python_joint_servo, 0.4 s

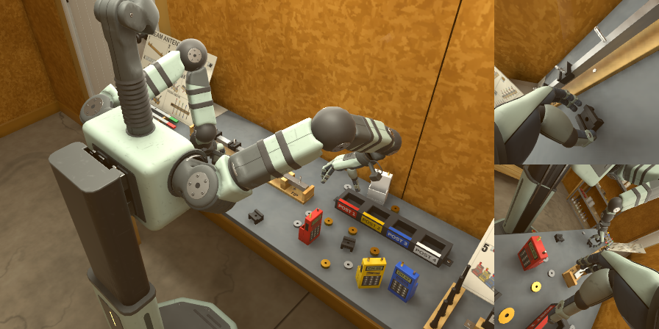R joints 136 37 3 85 -3 -70 -126, 466 -320 172, 1 1 -100, -32 95 0, 81, tips 13 -10 103, 18 89 104, 3 90 105, -11 90 102. L joints 117 -11 32 127 57 27 65, 402 132 29, -1 1 -100, -90 -44 0, 46, tips 12 -10 104, 20 -68 105, 5 -69 105, -8 -34 55. Torso joints 781. Base. Camera -376 -762 1031, 55 53 -65, 68 -73 -2
right.servo_j([2.365, 0.646, 0.055, 1.475, -0.050, -1.219, -2.198])
right.gripper.move(0.081)
right.move_thumb(0.013, -0.010, 0.103)
right.move_index(0.018, 0.089, 0.104)
right.move_middle(0.003, 0.090, 0.105)
right.move_ring(-0.011, 0.090, 0.102)
left.servo_j([2.043, -0.195, 0.558, 2.225, 0.995, 0.464, 1.128])
left.gripper.move(0.046)
left.move_thumb(0.012, -0.010, 0.104)
left.move_index(0.020, -0.068, 0.105)
left.move_middle(0.005, -0.069, 0.105)
left.move_ring(-0.008, -0.034, 0.055)
torso.move(0.781)
base.move(0.000, 0.000, 0.000)

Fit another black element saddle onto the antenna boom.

right.servo_j([2.367, 0.646, 0.055, 1.476, -0.050, -1.220, -2.198])
left.servo_j([1.997, -0.206, 0.538, 2.196, 0.997, 0.489, 1.132])
left.gripper.move(0.036)
left.move_thumb(0.012, -0.015, 0.104)
left.move_index(0.020, -0.063, 0.105)
left.move_middle(0.005, -0.064, 0.105)
left.move_ring(-0.008, -0.033, 0.055)
